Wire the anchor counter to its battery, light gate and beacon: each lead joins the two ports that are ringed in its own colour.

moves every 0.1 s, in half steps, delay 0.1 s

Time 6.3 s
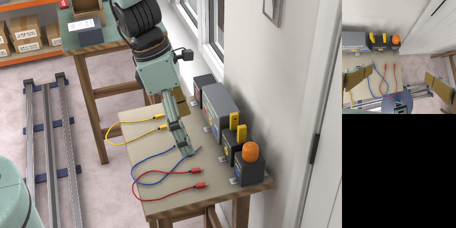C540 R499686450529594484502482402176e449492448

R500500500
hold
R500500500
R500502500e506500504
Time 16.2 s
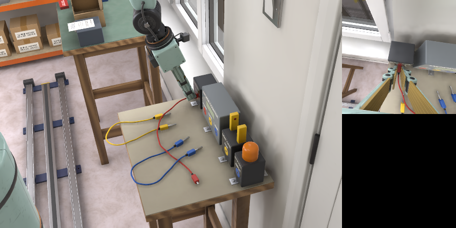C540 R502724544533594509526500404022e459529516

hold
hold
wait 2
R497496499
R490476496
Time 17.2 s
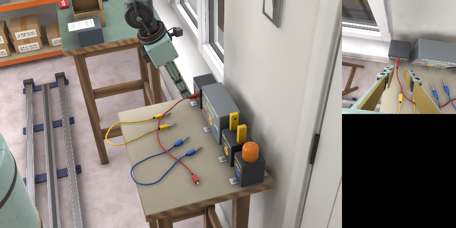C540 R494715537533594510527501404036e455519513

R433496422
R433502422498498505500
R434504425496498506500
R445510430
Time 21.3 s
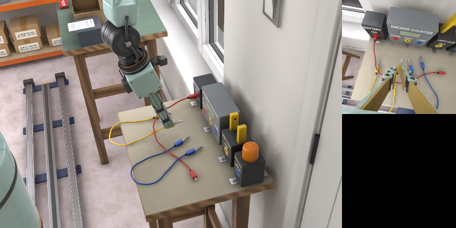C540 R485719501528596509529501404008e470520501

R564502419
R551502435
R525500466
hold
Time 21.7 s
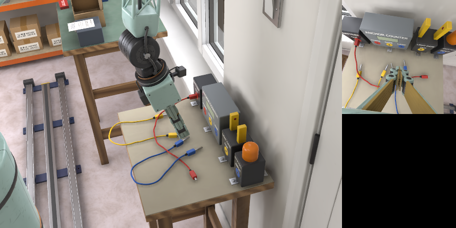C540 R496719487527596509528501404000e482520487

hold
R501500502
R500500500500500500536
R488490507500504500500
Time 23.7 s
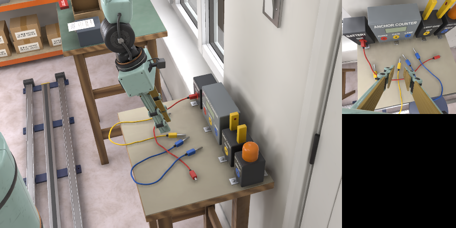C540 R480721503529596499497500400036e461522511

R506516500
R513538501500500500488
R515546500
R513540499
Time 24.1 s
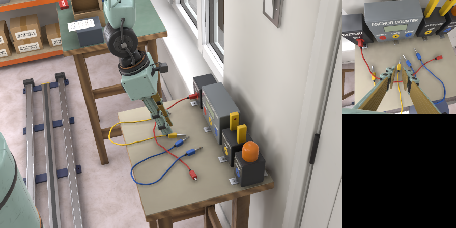C540 R482727503529596499497500400023e464529512

R508524499
R504514500
hold
hold
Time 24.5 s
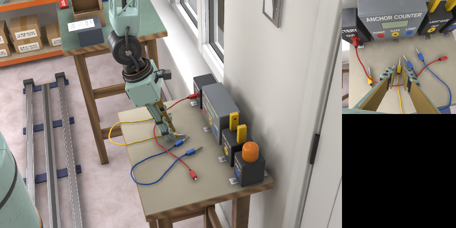C540 R483731503529596499497500400024e466532513

R500500500500500500476
R500500500
hold
hold
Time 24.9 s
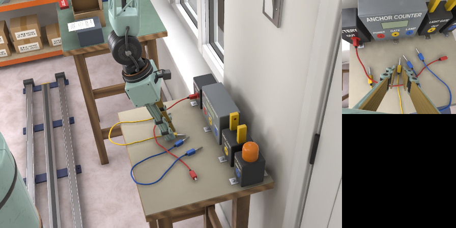C540 R483731503529596499497500400013e466532513

hold
hold
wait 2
R506476493500498500500
R514454481500494500500
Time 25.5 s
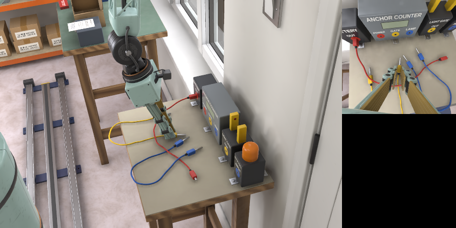C540 R484729503530596499498500400013e466531512

R531446459500490500500
R547458441500486500500
R559476428501482502500
R561490423500480500500
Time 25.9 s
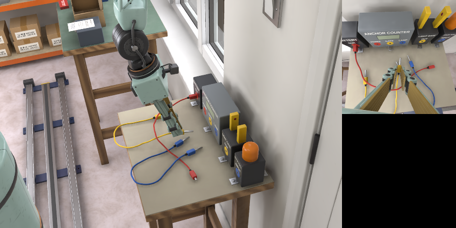C540 R493720491529596503509500400013e476521496

R561500423499482498500
R559502424499484498500
R555506434499484498500
R548512448498488501500
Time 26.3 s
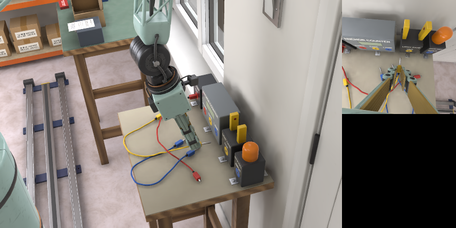C540 R506720476528596507522501403013e491522476

R535516468497492499500
R522516485499496498500
R512512497
hold
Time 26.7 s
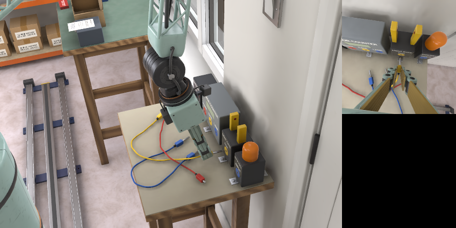C540 R511724471528596508526500404013e497525469

hold
R500500500
hold
hold
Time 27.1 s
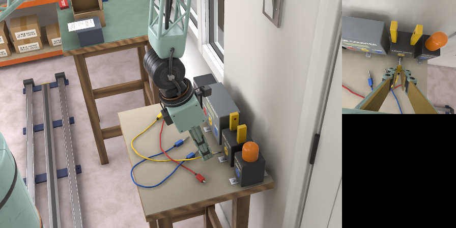C540 R511724471528596508526500403013e497525470

hold
R504500500
R512502502
R514502503
R514500503
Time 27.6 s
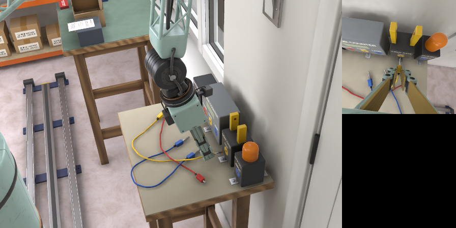C540 R513724471528596508526500403013e497526469

R515498505
R518500506
R525500507
R529500507
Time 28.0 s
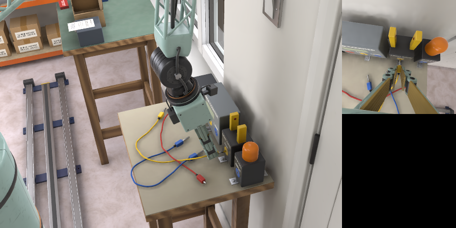C540 R516724472528596508526500403013e498525468

R534500510
R534500510
R527502508
hold
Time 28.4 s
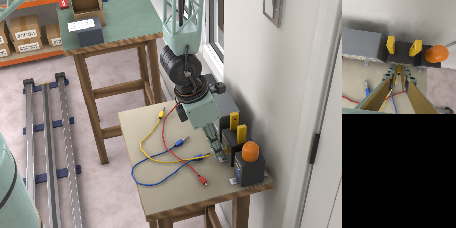C540 R521724474527596507526500403013e498525467

R507502501
R500502500
hold
R499500498
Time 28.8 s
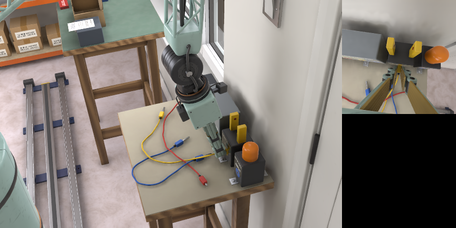C540 R521724474528596508526500403013e498525467

hold
hold
R500500500500500500523
hold
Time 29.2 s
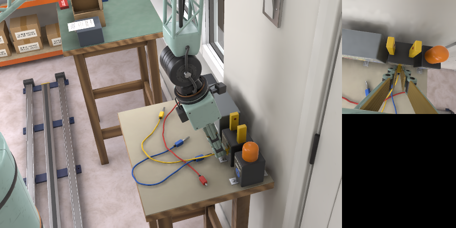C540 R521724474528596508526500404013e498525467

hold
hold
hold
hold
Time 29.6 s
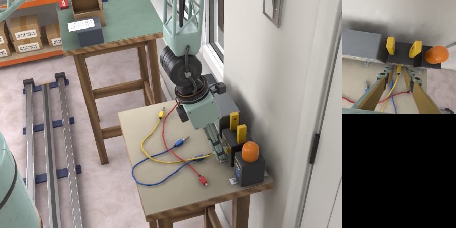C540 R521724474528596508526500404036e498525467

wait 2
R496488500
R487466499
R467456505500492500500
R442462517500480500500
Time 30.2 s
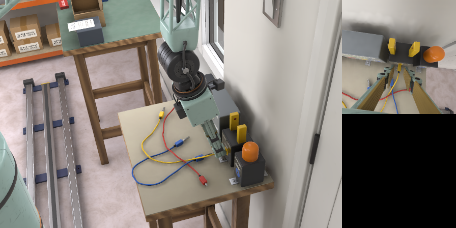C540 R518718474528596509528500404036e495519467

R428480530498472501500
R419492536498468501500
R420500537500468500500
R420502537501468502500
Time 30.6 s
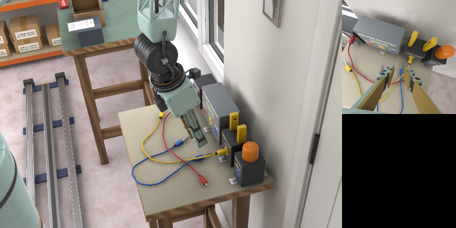C540 R501715481527595514549499413036e488517475

R427506537501470502500
R438516534501474502500
R457524527502482504500
R477526518503490503500
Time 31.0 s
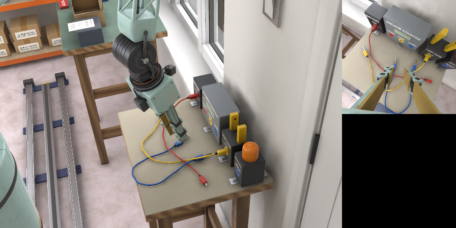C540 R488718488524596518564498423036e484521485

R493520509
hold
hold
R500500500
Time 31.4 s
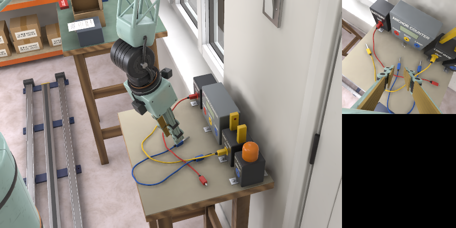C540 R487720489523595519565500424036e485524486

hold
hold
hold
R504524505500502500489
R508546510500504500488
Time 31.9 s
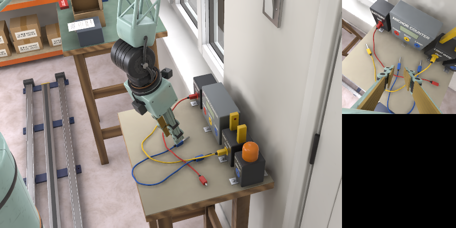C540 R487721490523595519565500424036e486526487

R511548511
R508534508500502500500
R503518503
R501512502
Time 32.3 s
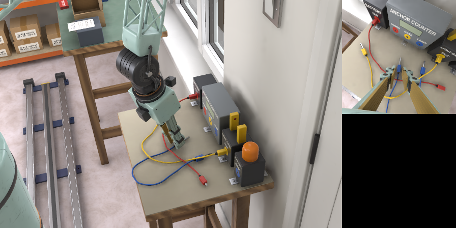C540 R489730491522596519564500423024e489534490

R500504500
hold
hold
R500500500500500500476
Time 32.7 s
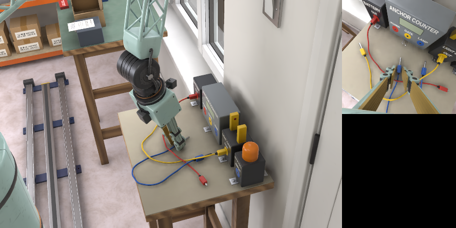C540 R489731492523596519564500423024e489535490

hold
hold
hold
hold
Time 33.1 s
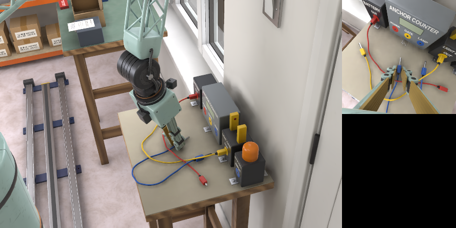C540 R489731492523596519564500423013e489535490

hold
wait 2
R507478501500506500500
R515458500500514500500
R526458500498524501500
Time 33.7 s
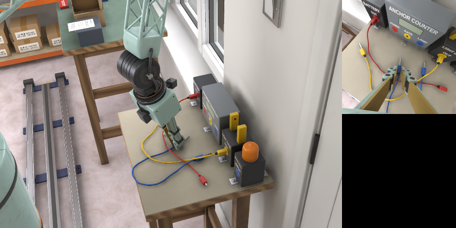C540 R490728492523595518561500421013e487530489

R538474504498530501500
R544492506497532499500
R545498503499532498500
R538502504499528498500
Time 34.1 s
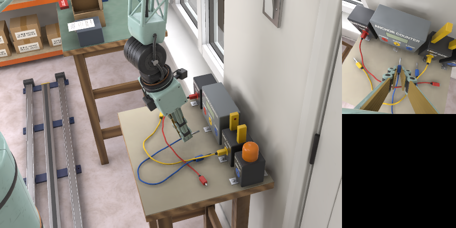C540 R498723492526596512542500409013e485525488

R531504502499522498500
R522502502499516498500
R515502500499512498500
R507502501
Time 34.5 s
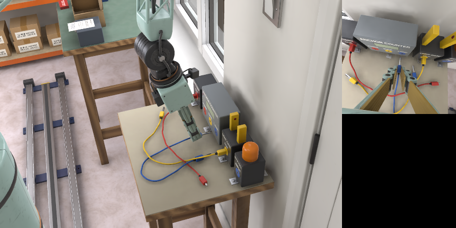C540 R505724493528596508528500404013e485525488

R503500501
hold
hold
hold
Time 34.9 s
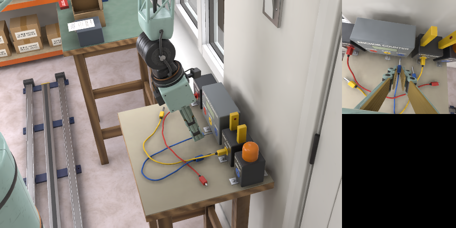C540 R505724493528596507526500404013e484525489

R507502501
R512502502
R514502503
R515500505
R518498506
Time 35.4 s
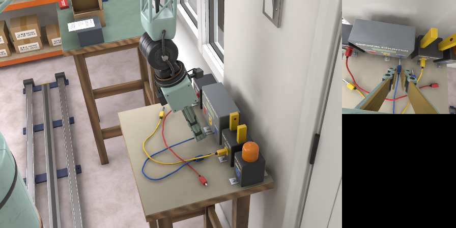C540 R508724493528596507526500404013e485526488

R520498507
R529500507
R529502507
R534502508
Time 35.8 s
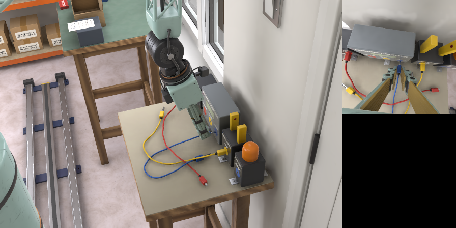C540 R512724495528596507527500404013e486525486

R534502510
R527502508
hold
R508502503
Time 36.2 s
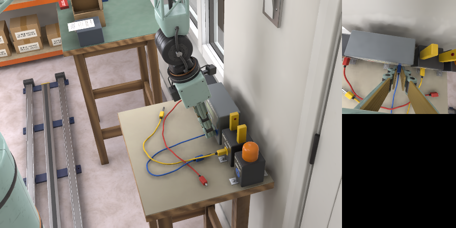C540 R515724495526596507526500404013e487525485

R502502499502500495500
R500502500
hold
hold
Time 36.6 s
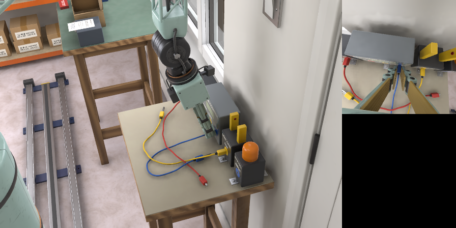C540 R515724495528596508527501404013e487526485

R502500499500500500523
R502500499500500500500
hold
hold
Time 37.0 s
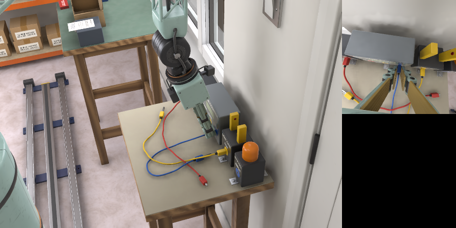C540 R515724495528596508527500404013e487525486

hold
hold
hold
hold
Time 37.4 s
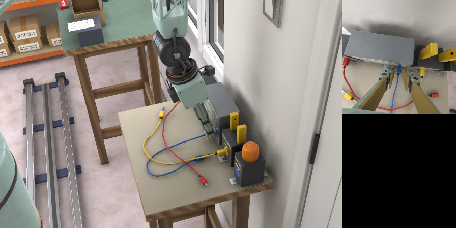C540 R515724495528596508526500404036e487526486

hold
hold
R495486498500502500500
R487462495500504500500
R483454485500512500500
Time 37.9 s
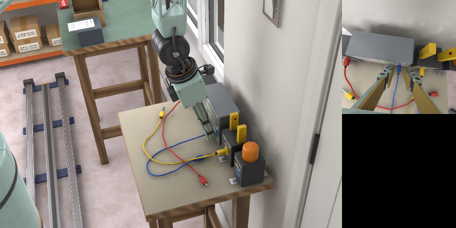C540 R514721495528596507525500403036e485522485

R486464476500524500500
R490482470500534500500
R490492470498536501500
R492498471498536501500
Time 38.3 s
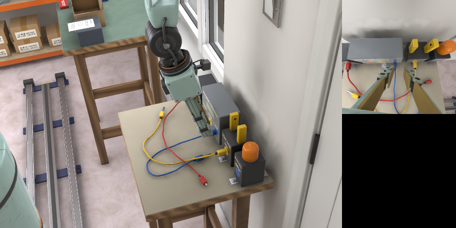C540 R511715489529596502503501400036e482517484

R494502470498536501500
R493502468498536501500
R492500471497536499500
R492502471497536499500
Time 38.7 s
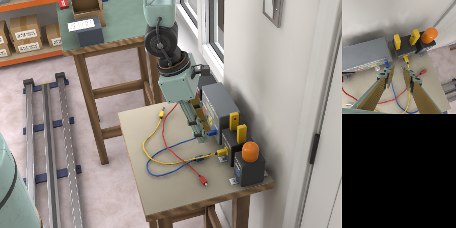C540 R510715483529596494476501403036e482516484

R492502471498536501500
R494500470498536501500
R494500470498536501500
R491500469498536501500
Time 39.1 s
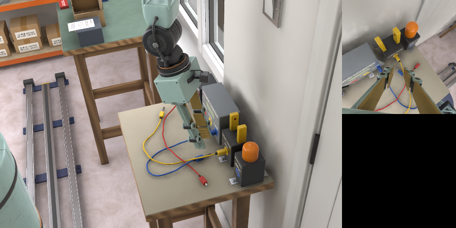C540 R509715476526596486451501413036e482517484

R493502468498536501500
R493502468498536501500
R493502468498534501500
R493502468498534501500
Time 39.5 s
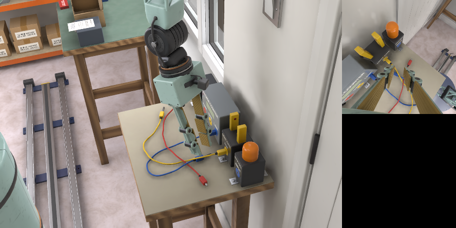C540 R507715470520596480429500429036e484517482

R493504468500536500500
R493510468500534500500
R495514467498530501500
R497518471498522501500
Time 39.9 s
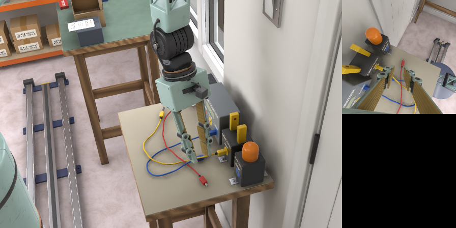C540 R506717463515596475414500449036e487519479

R499520477500512500500
R500518485499506498500
R500510494
R499502498
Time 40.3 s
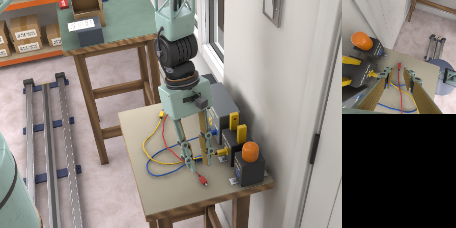C540 R506721459513596474411500455036e490522478

hold
hold
hold
R503524492500498500489
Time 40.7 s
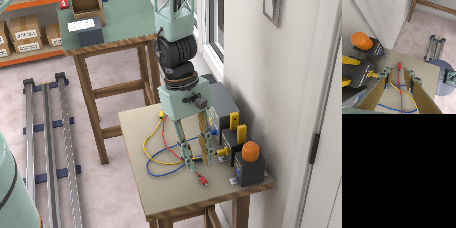C540 R506721459514596474411500455036e490522478

R505546487500498500488
R507548486
R504534490
R501520493
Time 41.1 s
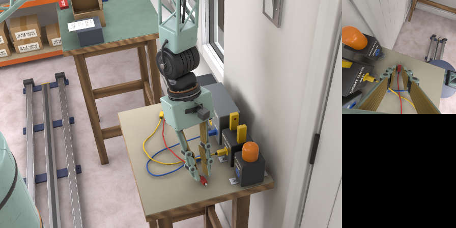C540 R507729456513596474411500454024e495531478

R503512497
hold
hold
hold
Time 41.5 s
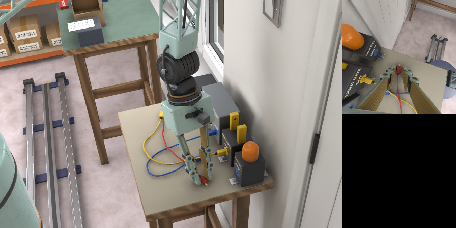C540 R507731456514596474411500454024e496532478

R500500500500500500476
hold
hold
hold
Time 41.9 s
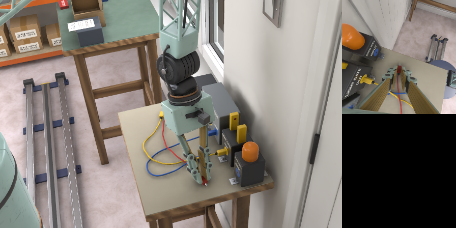C540 R507731456514596474411500454013e496532478

hold
hold
hold
R478486488
R451472477500498500500
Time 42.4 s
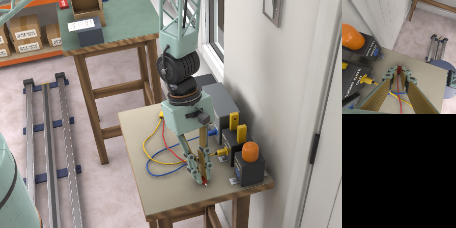C540 R507731455514596474411500454013e496531478

R423472480500492500500
R402484493499488503500
R396494515496484502500
R398494536496480502500
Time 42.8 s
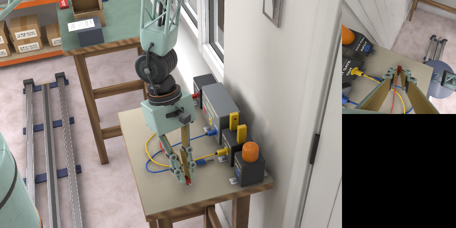C540 R490726453516596476415501448013e488528486

R419496555497474503500
R441496566500468504500
R463496567500464504500
R481496569502462504500
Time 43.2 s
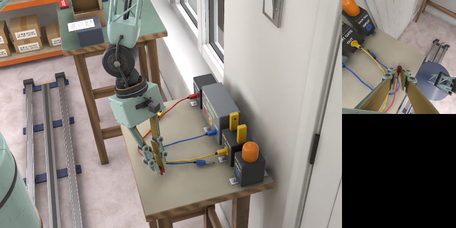C540 R474724465521595478428500431013e473529504

R493496568501462502500
R502494566503462501500
R508494566503462501500
R516496565503462501500
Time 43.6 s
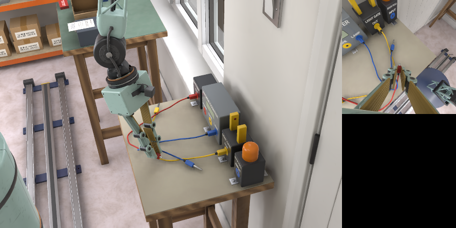C540 R472723479526595484450499413013e465527510

R522498564503462501500
R527498565503462501500
R530496563503462501500
R534496562504462498500
